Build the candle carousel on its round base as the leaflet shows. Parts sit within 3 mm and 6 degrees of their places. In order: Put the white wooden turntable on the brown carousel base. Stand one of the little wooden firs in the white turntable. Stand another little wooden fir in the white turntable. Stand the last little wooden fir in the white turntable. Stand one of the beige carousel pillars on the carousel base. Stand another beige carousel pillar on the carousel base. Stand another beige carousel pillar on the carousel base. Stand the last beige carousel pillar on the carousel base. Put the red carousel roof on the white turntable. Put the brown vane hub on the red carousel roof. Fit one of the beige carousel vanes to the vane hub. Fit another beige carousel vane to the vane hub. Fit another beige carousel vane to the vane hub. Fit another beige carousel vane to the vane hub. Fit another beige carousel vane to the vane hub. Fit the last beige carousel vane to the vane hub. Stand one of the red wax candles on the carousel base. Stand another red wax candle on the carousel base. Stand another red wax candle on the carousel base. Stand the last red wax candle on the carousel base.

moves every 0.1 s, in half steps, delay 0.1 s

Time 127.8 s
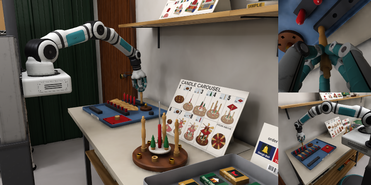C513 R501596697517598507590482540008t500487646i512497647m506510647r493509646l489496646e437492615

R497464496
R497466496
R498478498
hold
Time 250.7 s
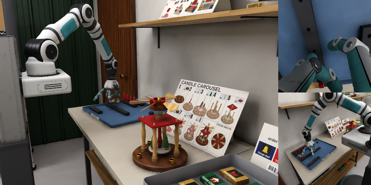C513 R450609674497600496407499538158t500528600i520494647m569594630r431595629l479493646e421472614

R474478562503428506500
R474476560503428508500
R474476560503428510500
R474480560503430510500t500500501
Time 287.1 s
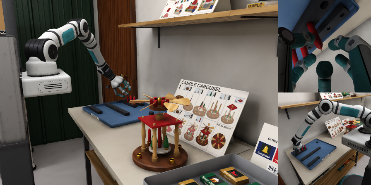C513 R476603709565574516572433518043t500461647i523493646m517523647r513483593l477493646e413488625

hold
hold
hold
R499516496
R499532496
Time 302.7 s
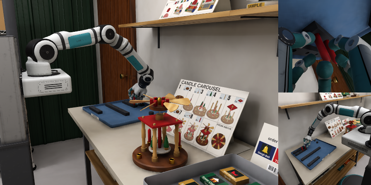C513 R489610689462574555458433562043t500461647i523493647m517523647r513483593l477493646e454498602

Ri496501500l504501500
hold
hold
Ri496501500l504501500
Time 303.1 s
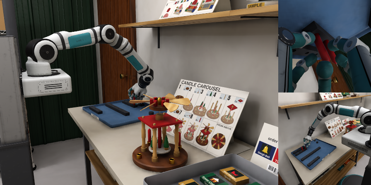C513 R489610689462574555458433562043t500461647i520494647m517523647r513483593l480494646e454498602

Ri495501499l504501500
Ri495502499l504501500
Ri494502498l505501499
Ri494502498l506502498
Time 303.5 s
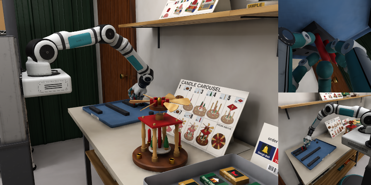C513 R489610689462574555458433562043t500461647i515495646m517523647r513483593l484495646e454498602

Ri494502498l506502498
Ri494502498l506502498
Ri494502497
Ri494501497l506501497
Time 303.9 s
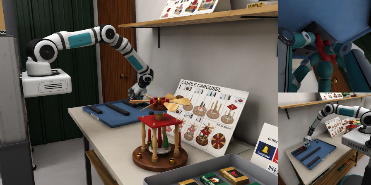C513 R489610689462574555458433562043t500461647i512497646m517523647r513483593l486496646e454498602

hold
hold
Ri494500497
hold
R498496498
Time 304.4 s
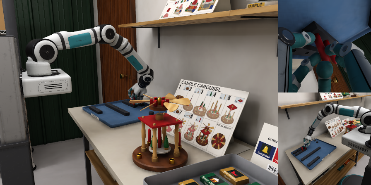C513 R489610689462574555458433562043t500461647i512497646m517523647r513483593l486497646e454498602

hold
hold
hold
R499474496
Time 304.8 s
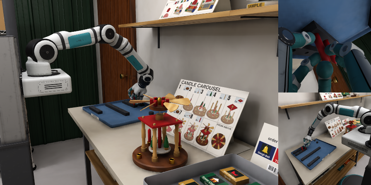C513 R489610689462574555458433562043t500461647i512497646m517523647r513483593l486497646e454498602

R499450490500502498500
R493448461498504498500
R484460425496508499500
R480476396494512499500
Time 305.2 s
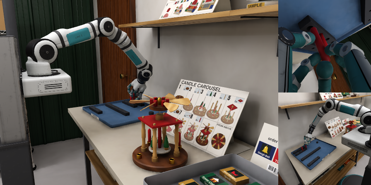C513 R488601681465576555460435564043t500461647i512497646m517523647r513483593l486497646e452484598

R476490380494512499500
R475498372494512499500
R475498372494514499500
R475498374494514499500
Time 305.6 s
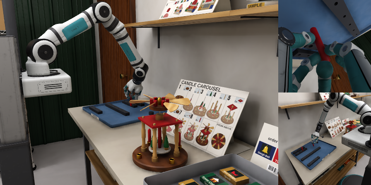C513 R483600654472578556466438571043t500461647i512497646m517523647r513483593l486497646e450468586

R475498374494514499500
R475498374494514499500
R477498374494514499500
R477498372494514499500
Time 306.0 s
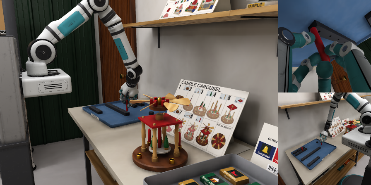C513 R477600627479581555474441576043t500461647i512497646m517523647r513483593l486497646e449458573

R477498372494516499500
R481498373494518499500
R487498373494520499500
R491498372494524499500
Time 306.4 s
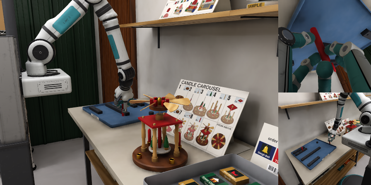C513 R474599599488583554484444582043t500461647i512497646m517523647r513483593l486497646e447452558

R495498372492526499500
R501498373494528499500
R505498372494532497500
R509498372496534497500
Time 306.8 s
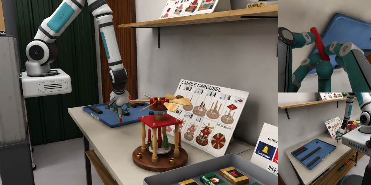C513 R474599571501585552502448585043t500461647i512497646m517523647r513483593l486497646e444448541

R513498373496536497500
R517498373497538496500
R517496373499538496500
R517496373501538496500
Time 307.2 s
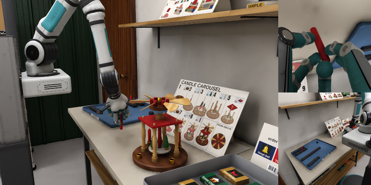C513 R477599544517586549524448582043t500461647i512497646m517523647r513483593l486497646e439448524

R517498373501540496500
R517498373503540496500
R515498375505538495500
R515496375507536493500
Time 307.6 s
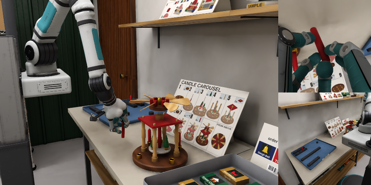C513 R481598516534583544545444570043t500461647i512497646m517523647r513483593l486497646e434450509

R515496375509536493500
R514498377511536492500
R517500385513534492500
R533504415511530494500
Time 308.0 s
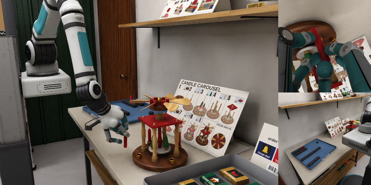C513 R485598489549577541558436551043t500461647i512497646m517523647r513483593l486497646e429456495

R550508455507522495500
R556510496504512497500
R547510522
R527506521
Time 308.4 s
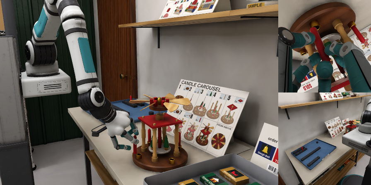C513 R496600485555574538562433541043t500461647i512497646m517523647r513483593l486497646e433461493

R507500509
R498498502
hold
hold
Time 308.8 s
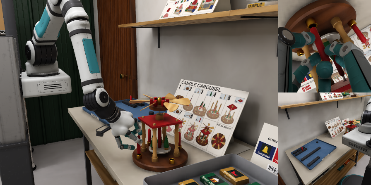C513 R497600486555574538562433542043t500461647i512497646m517523647r513483593l486497646e434461494

hold
R499498504
R499498506
hold
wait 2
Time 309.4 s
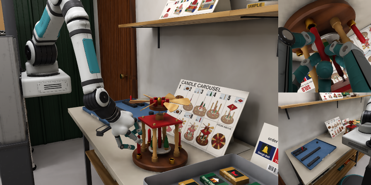C513 R497600486555574538562433542043t500461647i512497646m517523647r513483593l486497646e434461494

R496502501498500498500
R496506503496500499500
R498506502
R500504502
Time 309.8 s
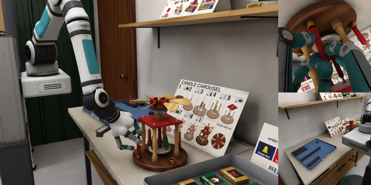C513 R497602486555575537561433543043t500461647i512497646m517523647r513483593l486497646e435462494

R502504502
R504504503
R502504502
R498506502
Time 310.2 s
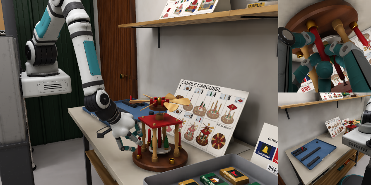C513 R498603487555575537561433543043t500461647i512497645m517523647r513483593l486497646e436463493

R496512501
R496518501
R496520501
R496520501
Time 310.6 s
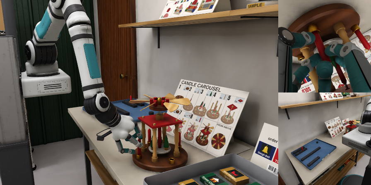C513 R497606486555575537561433543043t500461647i512499645m517523647r513483593l487498646e437465492

R498514502
hold
hold
Ri504499500l496499500
hold
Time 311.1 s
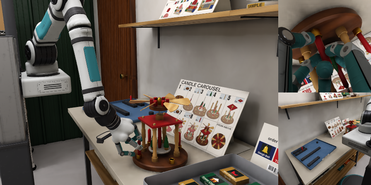C513 R497608486556575537561433543043t500461647i512499645m517523647r513483593l487499645e437466491

hold
Ri504498500l496498500
Ri503497500l497497500
Ri503497500l496496500
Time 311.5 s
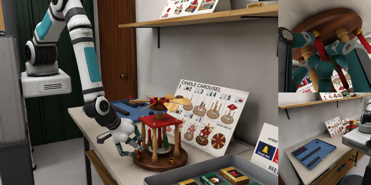C513 R497608486555575537561434543043t500461647i516497645m517523647r513483593l482497645e437467491

Ri505496501l495496501
Ri506497502
hold
Rl499499501
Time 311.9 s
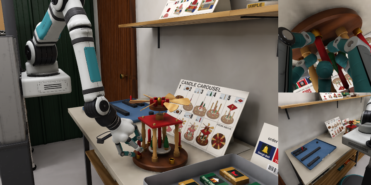C513 R497608486555575537561434543043t500461647i522493646m517523647r513483593l477493646e437467491

hold
hold
R494476499
R487454494
R459452479
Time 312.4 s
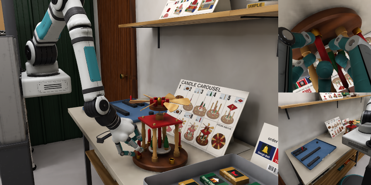C513 R497605486555575537561434543043t500461647i523493646m517523647r513483593l477492647e435463493

R436464476498498500500
R445478526495490505500
R467490585491484507500
R485498617487480508500
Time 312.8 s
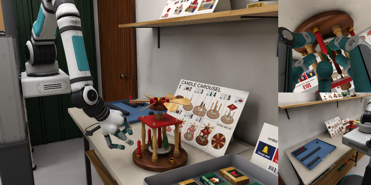C513 R486598488552577537560436547043t500461647i523493646m517523647r513483593l477492647e429455497

R492500624487480510500
R494500624489480510500
R494498624491480509500
R494498622491480509500
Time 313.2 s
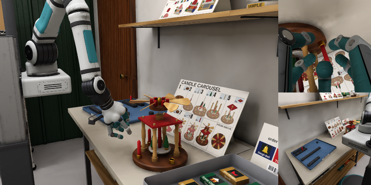C513 R484599515541583537556445562043t500461647i523493646m517523647r513483593l477492647e434449513

R492500622491478507500
R492500622493478507500
R494498622493480509500
R494498620493480509500
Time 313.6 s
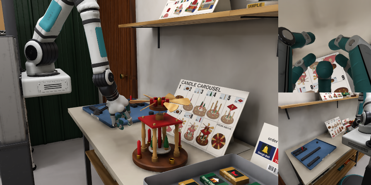C513 R482599542530588536549453574043t500461647i523493646m517523647r513483593l477492647e438445530

R494500620495478509500
R494500620495478509500
R494498620495478509500
R496498622497476508500
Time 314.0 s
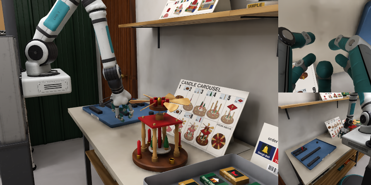C513 R481599569518592535539461583043t500461647i523493646m517523647r513483593l477492647e439444548

R496498620499476508500
R496498620499474506500
R498496619501472506500
R500496619503472506500
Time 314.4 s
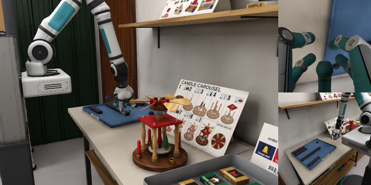C513 R480599596506594535524465590043t500461647i523493646m517523647r513483593l477492647e440447563

R500496617503470506500
R502494619505468505500
R504494619507466505500
R504494619508466503500
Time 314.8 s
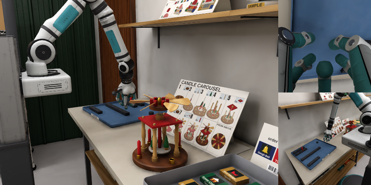C513 R480599623493593536504464593043t500461647i523493646m517523647r513483593l477492647e441453576

R506492618508464503500
R506492618510464503500
R506494616512464502500
R504494617514464502500
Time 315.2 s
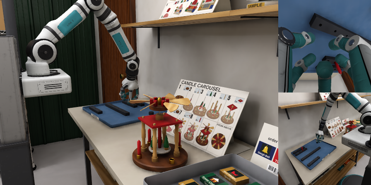C513 R481598649481591538480459589043t500461647i523493646m517523647r513483593l477492647e443462588

R506492618514466502500
R506492618516466502500
R506494618516466502500
R505494614518468502500
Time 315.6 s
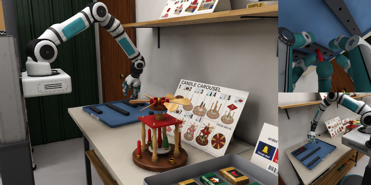C513 R482596676469586540458450576043t500461647i523493646m517523647r513483593l477492647e446477600

R504496606518470500500
R503516582514478500500
R501540554510486501500
R501536526508492501500
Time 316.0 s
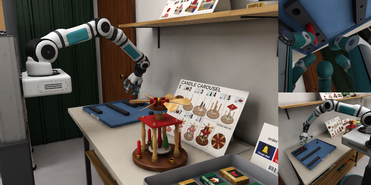C513 R482599697460582541445443561043t500461647i523493646m517523647r513483593l477492647e447497608

R501514506
hold
hold
hold
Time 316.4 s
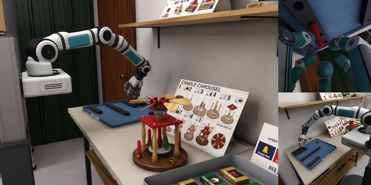C513 R482603700458581542443441558043t500461647i523493646m517523647r513483593l477492647e448500609

hold
R501498496
R501496494
hold
hold
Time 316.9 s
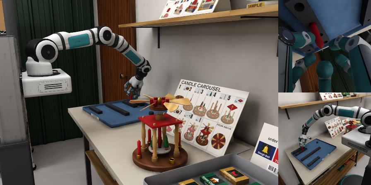C513 R483603699459581542444441558043t500461647i523493646m517523647r513483593l477492647e448500609

R499498496
hold
R499502496
R497518496500502498500
R497532496
R497532496
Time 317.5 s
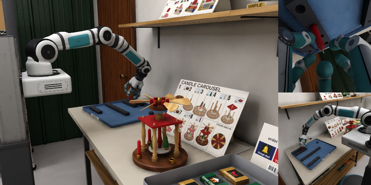C513 R483606699460581542444442558043t500461647i523493646m517523647r513483593l477492647e448502609

R499522496
R499510496
hold
hold
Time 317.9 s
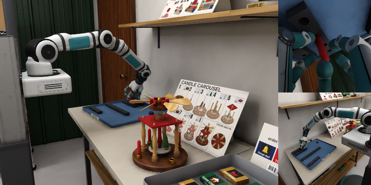C513 R483610699460581542444442558043t500461647i523493646m517523647r513483593l477492647e449505609

hold
R498498498
hold
hold
R498496498
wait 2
R497498496i496501500l504501500
hold
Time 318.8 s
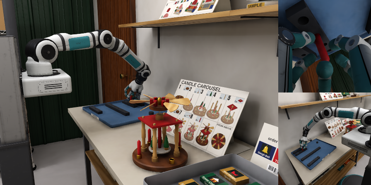C513 R482610699460581542444442558043t500461647i523493646m517523647r513483593l477492647e448505609

hold
Ri496501500l504502500
Ri496501500l504502500
Ri496501499l505502499
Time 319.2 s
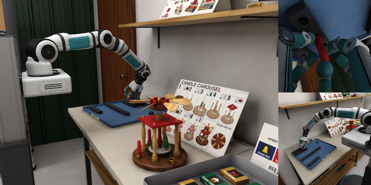C513 R482610699460581542444442558043t500461647i519494647m517523647r513483593l481494647e448505609

Ri495502499l506502498
Ri494502498l506502498
Ri495502498l506502498
Ri494502498l506502498
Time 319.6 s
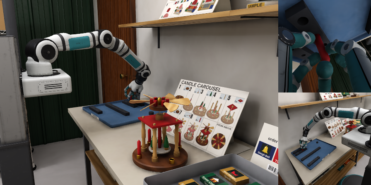C513 R482610699460581542444442558043t500461647i514496646m517523647r513483593l487496646e448505609

Ri494501498l506501497
hold
Ri494500497
hold
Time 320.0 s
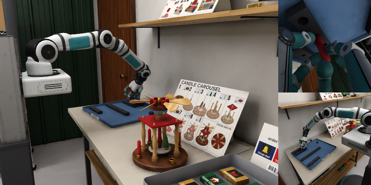C513 R482610699460581542444442558043t500461647i514497646m517523647r513483593l487497646e448505609

R499496496
hold
hold
hold
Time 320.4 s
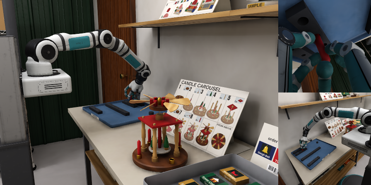C513 R482610699460581542444442558043t500461647i513496646m517523647r513483593l487497646e449504609

R499478496
R499458496
R500446488
R502444471500498500500
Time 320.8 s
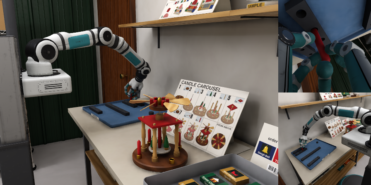C513 R483603698460581542444442558043t500461647i513496646m517523647r513483593l487497646e448498608

R507446445500494500500
R511450420500492500500
R514454409500492500500
R513458414498492500500
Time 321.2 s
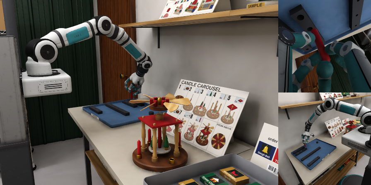C513 R485592683458581541441442556043t500461647i513496646m517523647r513483593l487497646e449483600

R507474445498494500500
hold
hold
hold
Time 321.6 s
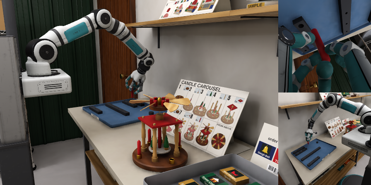C513 R486590676457582539439442555043t500461647i513496646m517523647r513483593l487497646e449479597

hold
hold
B500498500
B499492500
B499484500
